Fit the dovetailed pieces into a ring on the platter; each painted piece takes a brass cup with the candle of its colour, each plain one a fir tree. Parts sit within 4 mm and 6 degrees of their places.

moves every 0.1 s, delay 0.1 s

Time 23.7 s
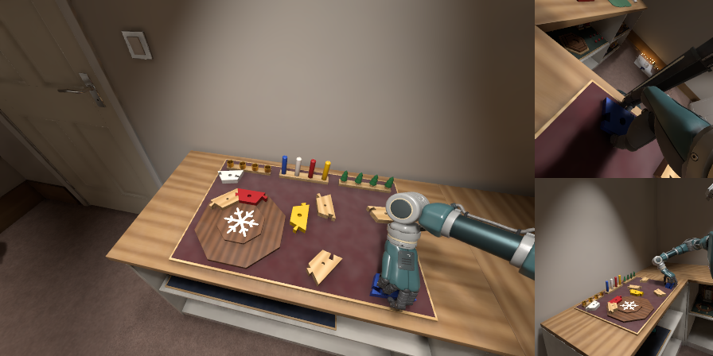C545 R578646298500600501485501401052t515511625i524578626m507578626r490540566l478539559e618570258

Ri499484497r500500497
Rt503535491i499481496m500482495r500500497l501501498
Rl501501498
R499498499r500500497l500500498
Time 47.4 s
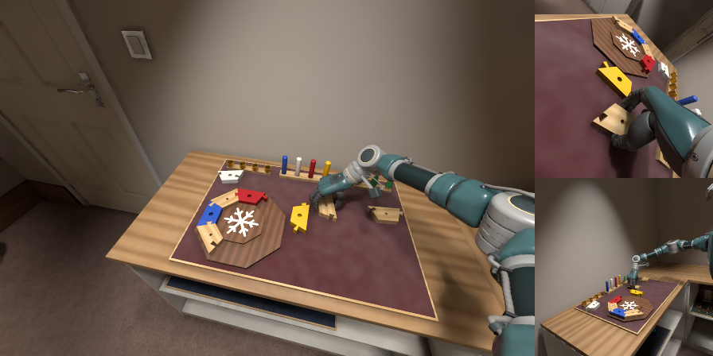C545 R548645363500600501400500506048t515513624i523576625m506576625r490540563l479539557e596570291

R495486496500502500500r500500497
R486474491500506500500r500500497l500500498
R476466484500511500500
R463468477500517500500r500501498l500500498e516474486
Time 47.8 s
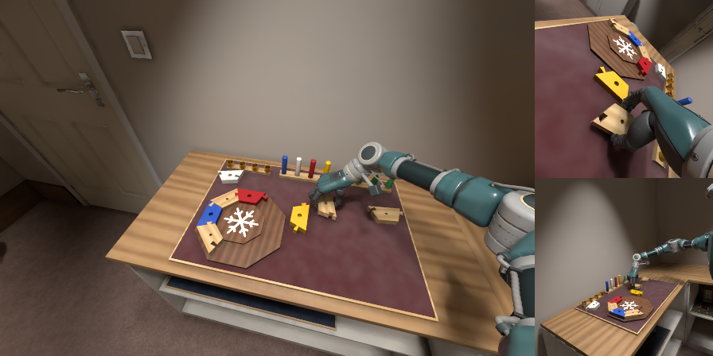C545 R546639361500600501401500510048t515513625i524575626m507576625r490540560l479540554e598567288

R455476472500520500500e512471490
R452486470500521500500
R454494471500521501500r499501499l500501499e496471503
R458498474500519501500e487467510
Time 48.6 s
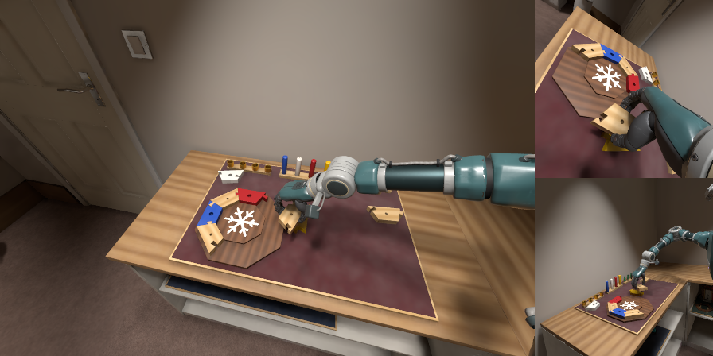C545 R515628342500600500417500556048t515513625i524575626m507576625r490541557l479541552e598546289

R456501474501521501500
R459505477501519501500
R467509481500516501500
R476511486500511500500
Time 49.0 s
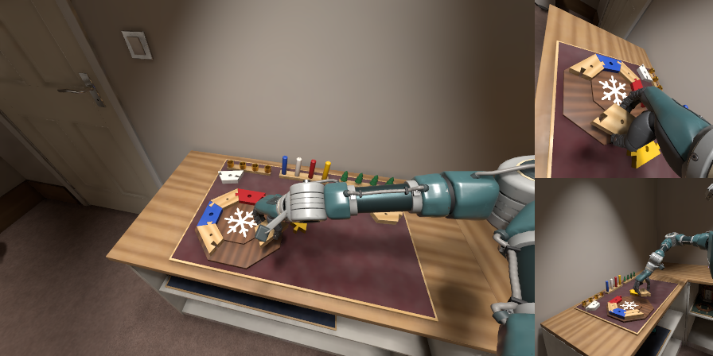C545 R496630330500600500437500578047t515513625i524575626m507576625r490542556l478542551e591558296

R486511491500507500500
R493509495
R497505498500501500500
R499503499
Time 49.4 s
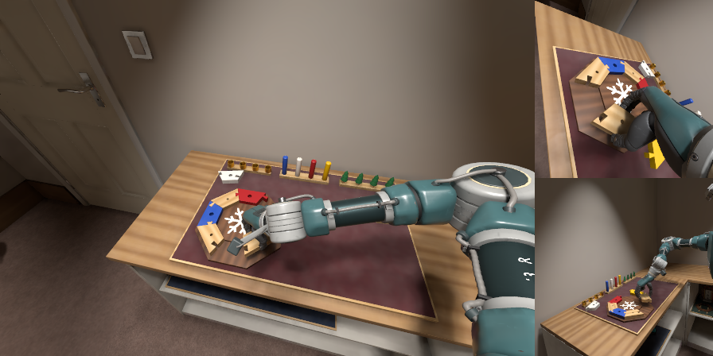C545 R490635326499600500447500585047t515513625i524575626m507576625r490542556l478542551e584564300

hold
hold
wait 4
R499500499
R500502499501500499500e499498501
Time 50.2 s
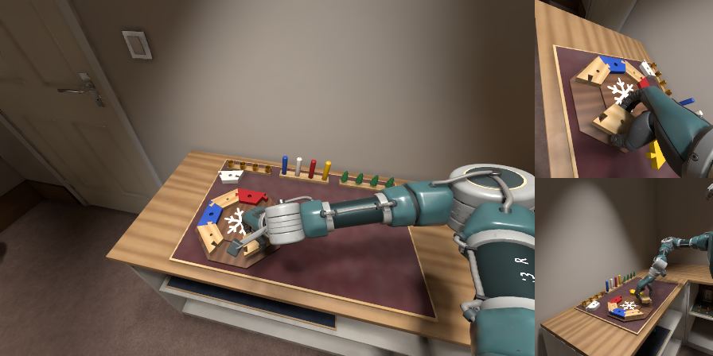C545 R490636326499600500447500585047t515513625i524575626m507576625r490542556l478542551e584565301

R500505498
R499505498501499499500
R499505498501499499500
R499505499
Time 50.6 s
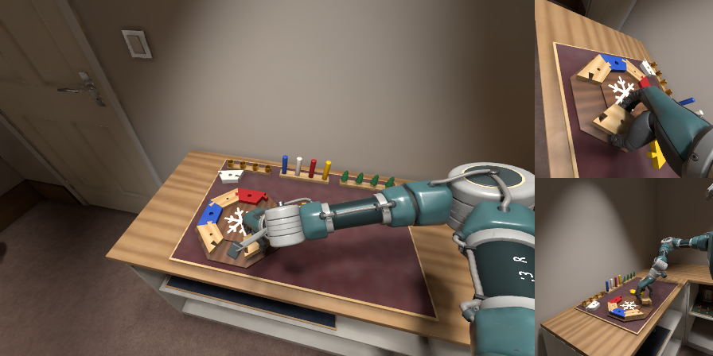C545 R490637326500600501447500585047t515513625i524575626m507576625r490542556l478542551e583565301

R499505499
R499505499
R499506499
R499506499
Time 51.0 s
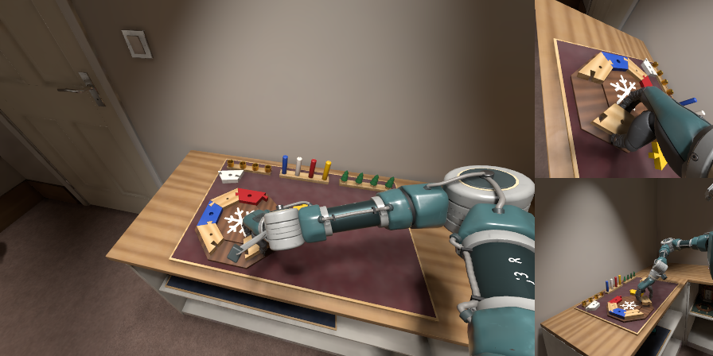C545 R490639326501600501446500584047t515513625i524575626m507576625r490542556l478542551e583566301

R499505499
R499505500
R499504500
hold
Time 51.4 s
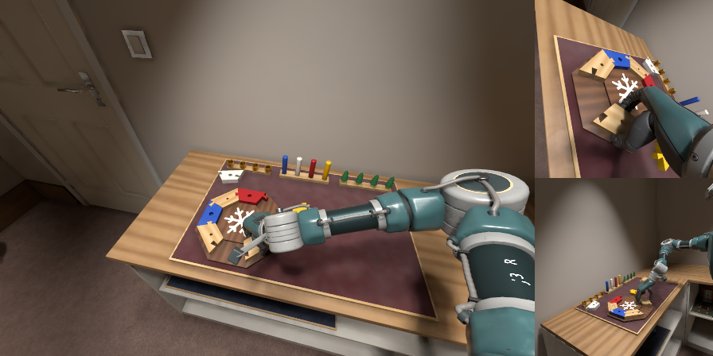C545 R490641326501600501446500584047t515513625i524575626m507576625r490542556l478542551e583568301

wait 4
R500501499
hold
hold
Rt501521497i499490498m499489497
R499500499t500502500i500499500m500499500
Rt500499500i500501500m500501500
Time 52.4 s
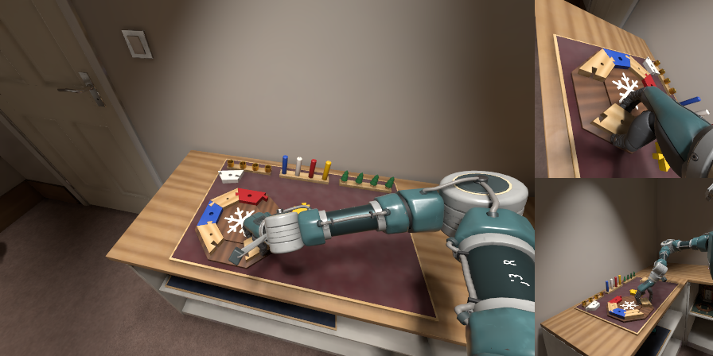C545 R490642326501600501446499584048t515512625i524575626m507576625r490542556l478542551e583569301

R499500499t500499500i500502500m500502500
Rt500499500i500503500m500502500
R499499499t500499500i500503500m500503500
R499493499t500495500i500509500m500507500r500499502l500499501
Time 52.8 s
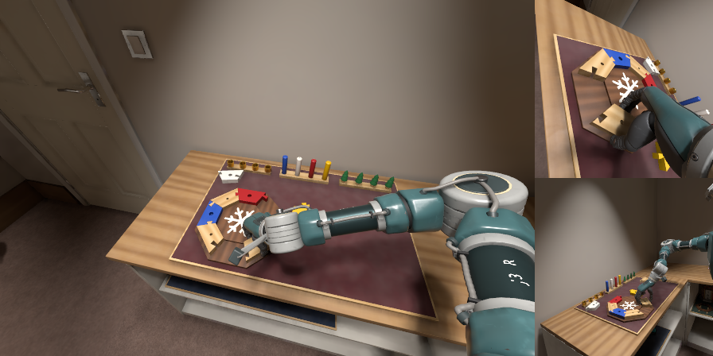C545 R490642326501600501446499584053t515509625i524577625m507578625r490542556l478542551e583569301

R499486499t500491500i500514500m500512500r500498506l501498505
R499480500499500500500t500493500m500511500l500499504e503485500
R499479500i500506500l500499503e503483500
R499485500499500501500r500500502l500500502e501487500
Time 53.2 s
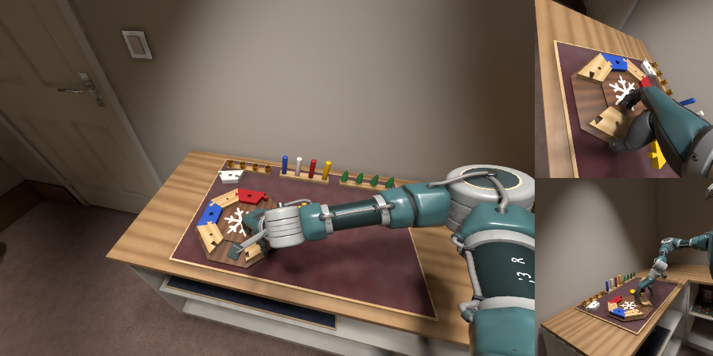C545 R490637326501600501446500584072t515502625i524590626m507588625r490540561l479540555e583566301

Rt500501500r500500502e503495499
Rt500501500r500500502
Rr500500502l500500502
Rr500500502
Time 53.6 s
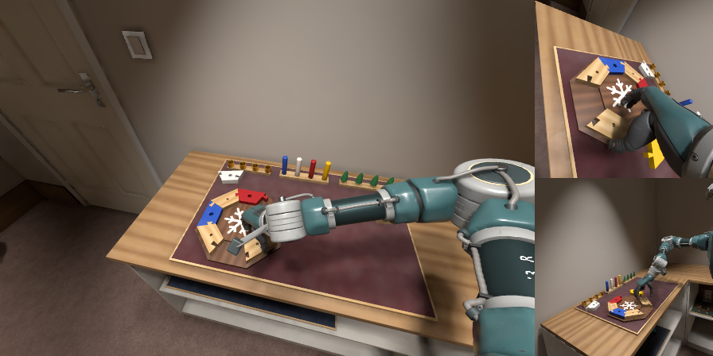C545 R490634326500600500446500584074t515502625i524591626m507591625r490540564l478540556e584563301

Rr500500502
R499500499l501500501
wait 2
Rl500499501e502508498
Re505519495
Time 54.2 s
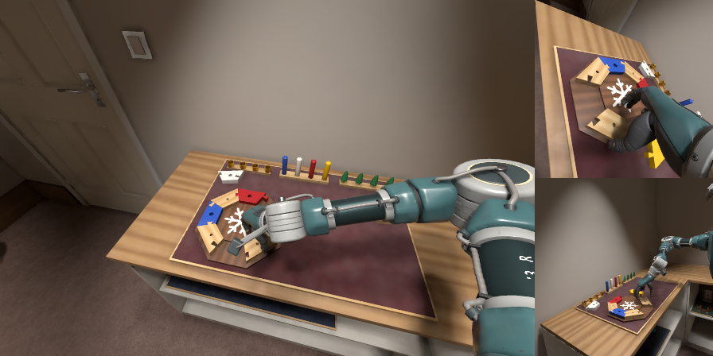C545 R490634326500600500446500584074t515502625i524591626m507591625r490540566l479540559e584563301

Re507528492
Re505531491
Re504532490
Re503533489
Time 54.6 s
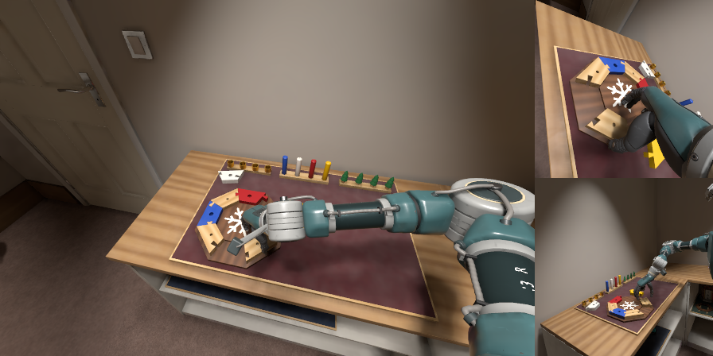C545 R490634326500600499446500584074t515502625i524591626m507591625r490540566l479539559e586573298

Re501526491
hold
hold
hold
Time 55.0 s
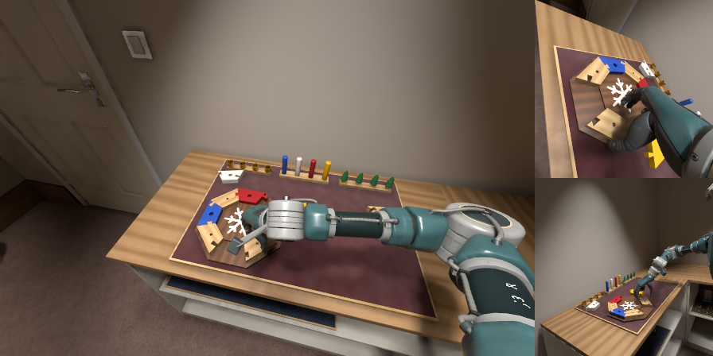C545 R490634326500600500446500584074t515502625i524591626m507591625r490540566l479539559e586582295

R501496501500498500500
R506493504500496500500
R516494512500490500500
R526498520499484499500
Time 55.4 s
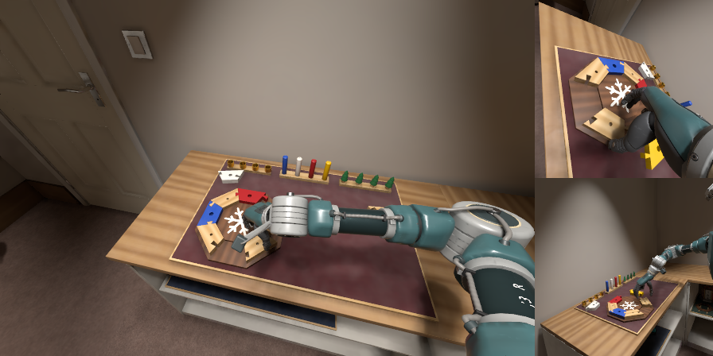C545 R492632327500600500443500582074t515502625i524591626m507591625r490540566l479539559e588581294

R536500528499478499500
R541500532500475500500
R543499533500474501500e519478487
R541499532500475501500e510486493
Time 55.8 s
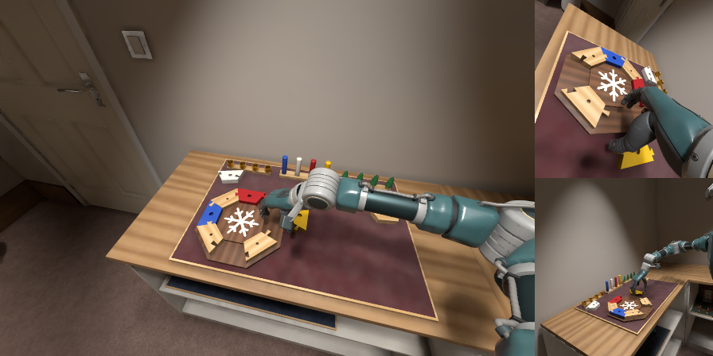C545 R507632340501600499420501560074t515502625i524591626m507591625r490540566l479539559e598573288

R536503530501477501500e503500497
R531510525500479500500
R524513518500484500500
R516513512500489500500
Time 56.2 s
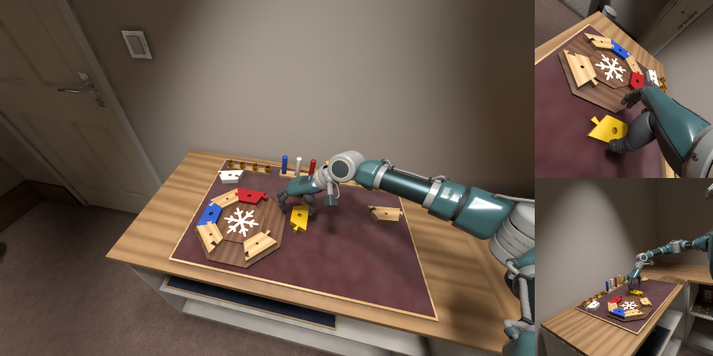C545 R522634352500600500405500532074t515502625i524591626m507591625r490540566l479539559e600571286

R508511505501494500500
R502507501501497499500
R500504499
hold
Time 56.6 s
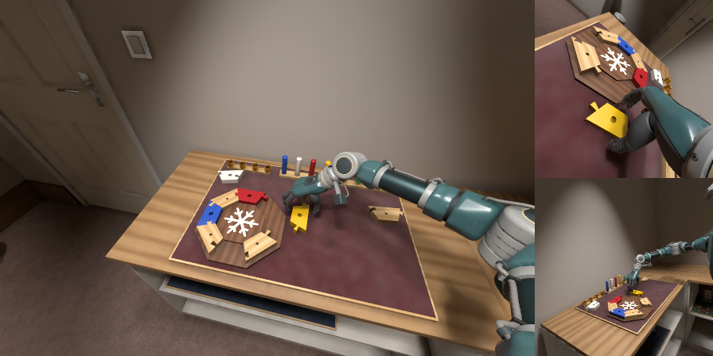C545 R526638355500600500403500525074t515502625i524591626m507591625r490540566l479539559e598575287

R499500499500500500500
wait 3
R499504500m500499500
R498509500t500504500i500496500m500495500
R498512500500501501500
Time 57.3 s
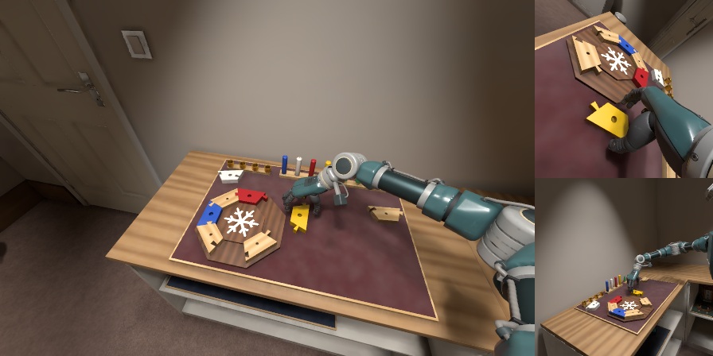C545 R526639355500600500403500525074t515502625i524591626m507591625r490540566l479539559e598575287

R499512499i500496500m500495500
R499508499t500504500i500496500m500495500
R499505499i500496500m500495500
Rt500504500i500496500m500495500
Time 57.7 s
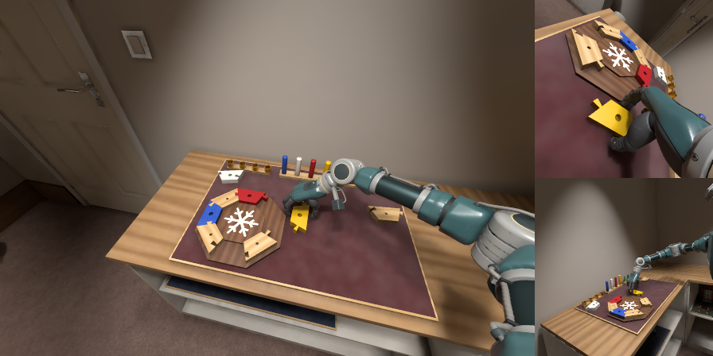C545 R526644355499600500403499525064t515506625i524587626m507585625r490540566l479539559e597578287

R499501499t500504500i500496500m500495500
Ri500496500m500495500
Rt500504500i500495500m500495500
Rt500504500i500495500m500501500
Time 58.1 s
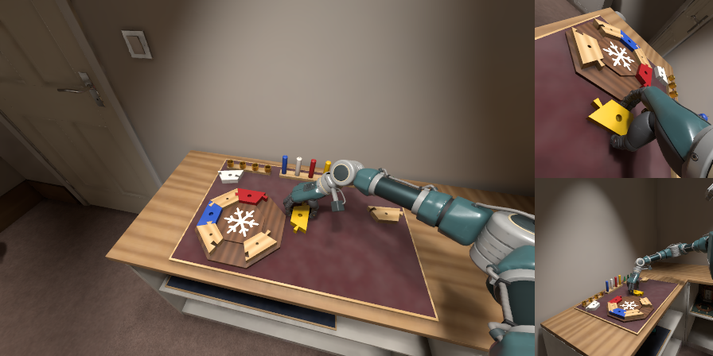C545 R526645355499600500403499525054t515511625i524581626m507579625r490540566l479539559e597578287

Rt500499500i500495500
Ri500498500
Rt501512499i499494499m500492499r500500499l500501499
Rt502527496i499488498m499485497r500500497l501501498
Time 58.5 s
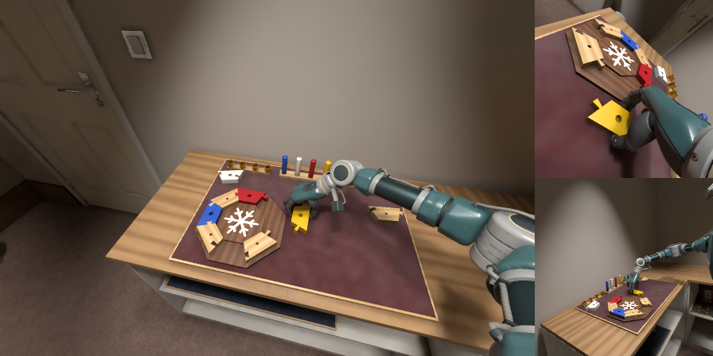C545 R526645355499600500403499525053t515510625i524578626m507580625r490540566l479539559e597578287

Rt503537491i498483496m499482494l501501497
Rm499484495r500500497
Rt502536491i498481496m500482495r500500497l500500498
Rr500500497l500500498
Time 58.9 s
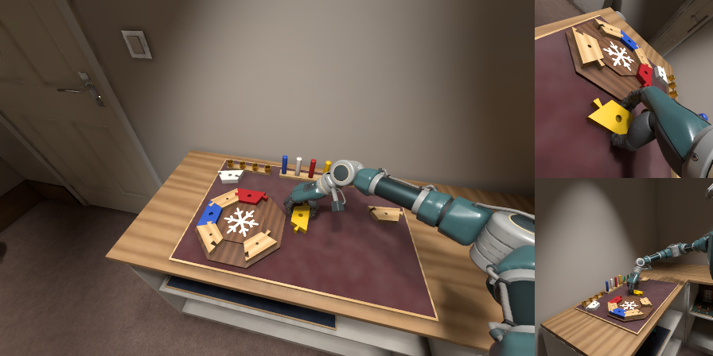C545 R526645355499600500403499525048t516513625i524577625m506576625r490540563l479540557e597578287

R499498499r500500497l500500498
hold
Rt503536490r500501497l500501498
hold
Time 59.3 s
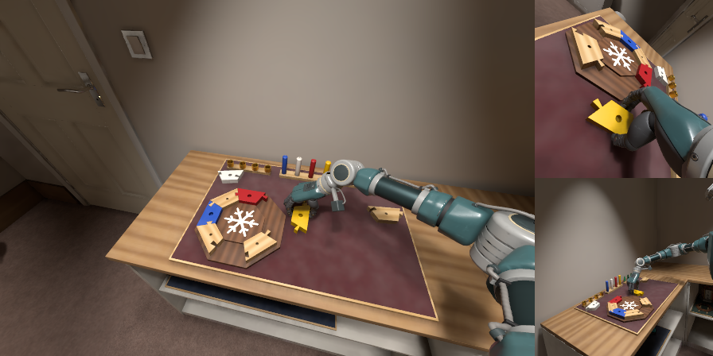C545 R526645355499600500403499525048t515513625i524576625m507576625r490540560l479540555e597578287

hold
R497492498500501500500r500501498l500501498
R495483497500503500500
R487472492500510499500e507482498
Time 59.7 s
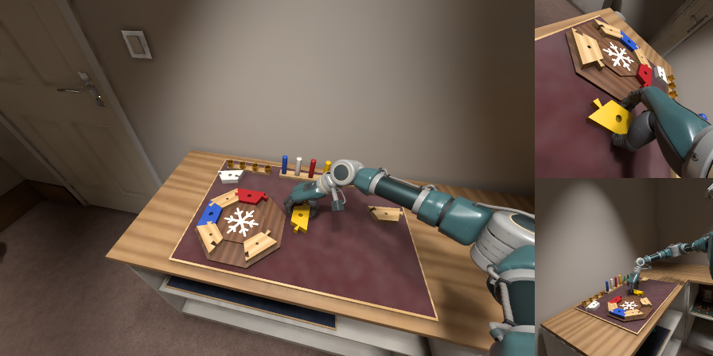C545 R526644355499600500403499526047t515514624i524576625m507576625r490541558l478541553e597578287

R478466486500518499500m499482494r499501499e508476498
R471471481500523500500e506478499
R468481479500526500500e501487502
R466488478500528500500e495496506
